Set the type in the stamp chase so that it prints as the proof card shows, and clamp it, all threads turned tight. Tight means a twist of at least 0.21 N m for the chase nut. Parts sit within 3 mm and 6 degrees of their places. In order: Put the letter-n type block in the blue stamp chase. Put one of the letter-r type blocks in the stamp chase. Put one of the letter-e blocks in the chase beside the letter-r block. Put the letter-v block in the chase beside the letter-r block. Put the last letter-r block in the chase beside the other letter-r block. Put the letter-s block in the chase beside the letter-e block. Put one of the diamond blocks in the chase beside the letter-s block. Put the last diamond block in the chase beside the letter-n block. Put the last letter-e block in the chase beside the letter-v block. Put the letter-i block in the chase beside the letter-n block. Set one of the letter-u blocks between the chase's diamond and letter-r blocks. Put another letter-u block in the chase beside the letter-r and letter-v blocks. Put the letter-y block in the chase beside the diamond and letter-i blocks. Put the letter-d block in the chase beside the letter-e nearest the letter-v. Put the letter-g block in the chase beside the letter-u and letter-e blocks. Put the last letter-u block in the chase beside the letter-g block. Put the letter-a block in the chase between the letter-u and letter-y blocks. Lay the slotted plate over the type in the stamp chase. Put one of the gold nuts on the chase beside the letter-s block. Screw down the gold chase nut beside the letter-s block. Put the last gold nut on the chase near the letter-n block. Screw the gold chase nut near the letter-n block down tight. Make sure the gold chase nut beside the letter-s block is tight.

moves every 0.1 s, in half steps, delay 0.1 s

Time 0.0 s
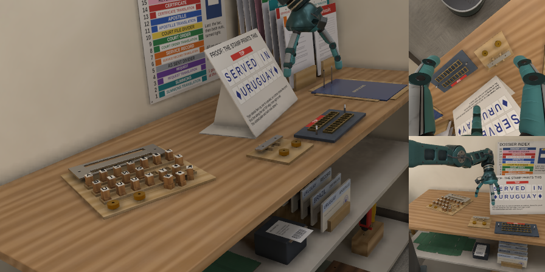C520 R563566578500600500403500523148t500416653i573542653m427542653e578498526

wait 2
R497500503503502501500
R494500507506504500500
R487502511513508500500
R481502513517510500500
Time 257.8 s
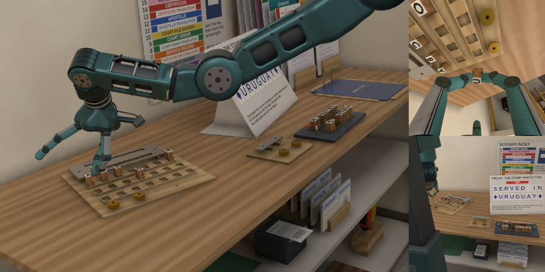C520 R428599509472596491466482408081t500484652i514508650m401557634e504548494

R475462524476570522500
R481470529473568525500
R484476536471568526500
R487482539467568525500
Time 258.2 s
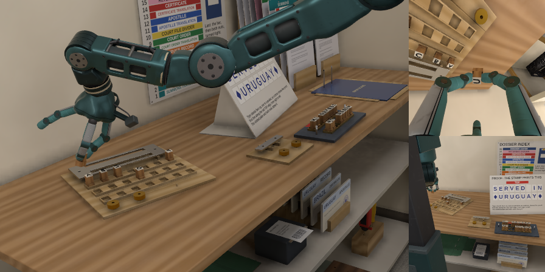C520 R423591514453588495430460440081t500484652i514508650m401557634e502543499

R491488544465566526500
R496496546463564527500
R499500549459562526500
R503500554457560527500
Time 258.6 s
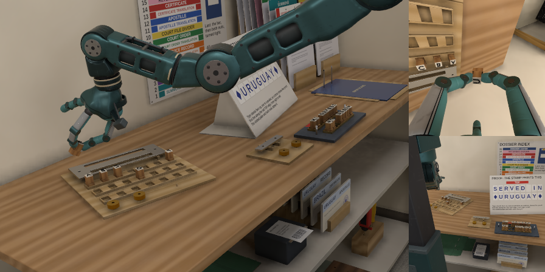C520 R420588523436577503423437489081t500484652i514508650m401557634e506549506

R511502558456558525500
R517504558454558526500
R525504561451558523500
R532504563450558521500
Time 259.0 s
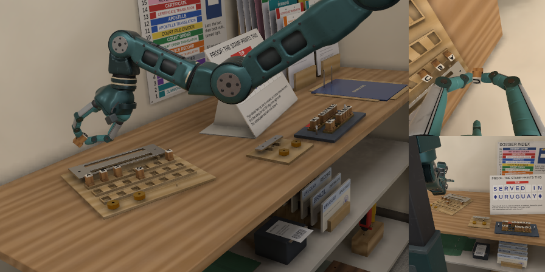C520 R422588534425566510443429541081t500484652i514508650m401557634e514558514

R540502566449556519500
R550504567449556519500
R562502569449556517500
R572504567447558513500
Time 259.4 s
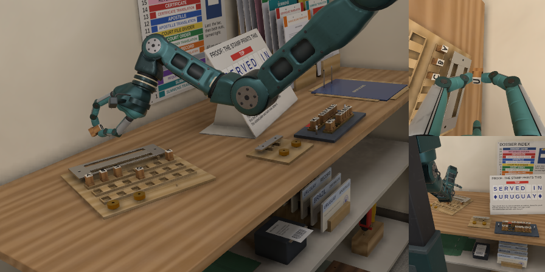C520 R432589550422559521484449585081t500484653i514508650m401557634e529570522

R583504567448558509500
R593504566449558506500
R600502563450560504500
R608502560452562503500
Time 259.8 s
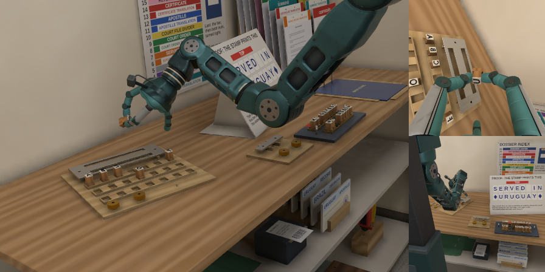C520 R451589564429564530526484595081t500484653i514508650m401557634e543578524

R612502554453560500500
R614502549456560497500
R615502545460560496500
R619504543461560493500
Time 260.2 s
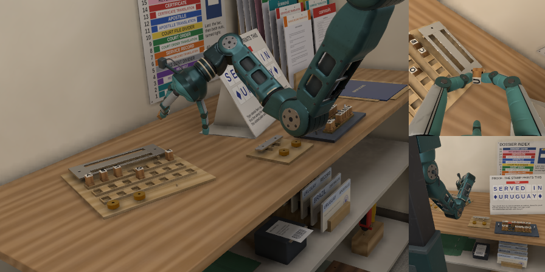C520 R472589573441573535560511579081t500484653i514508650m401557634e553583523

R621502538461560493500
R622502536463560492500
R623502531466562489500
R622502529466562489500
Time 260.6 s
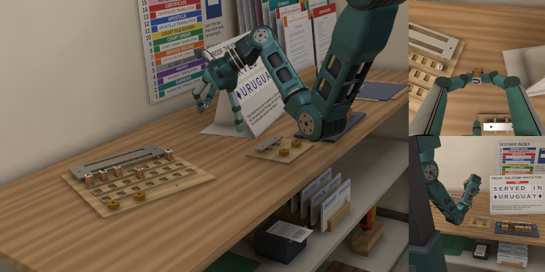C520 R501590581462586533590526536081t500484653i514508650m401557634e564587523

R624502529468562488500
R624504529467562487500
R623504527469562486500
R624502529470564488500
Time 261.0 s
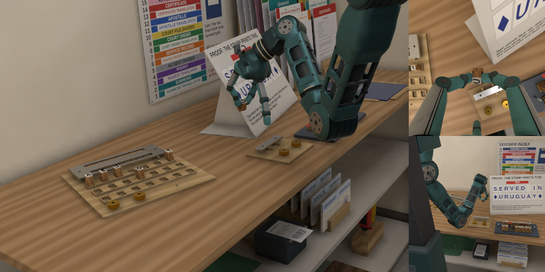C520 R524591585479594526597524493081t500484653i514508650m401557634e569587524

R624504530472564487500
R625504532474564486500
R623504537476562488500
R623504544477558489500
